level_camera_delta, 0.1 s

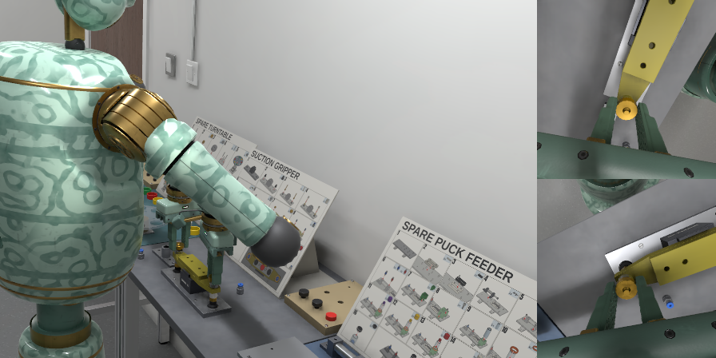R -77 653 1334, 0 100 0, -36 0 93, 25. L -181 653 1504, 0 100 0, -77 0 -63, 25. Base. Camera 741, 2 30 96, 100 -7 0

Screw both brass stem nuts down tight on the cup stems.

R500502500500499500475 L500502501500500500475
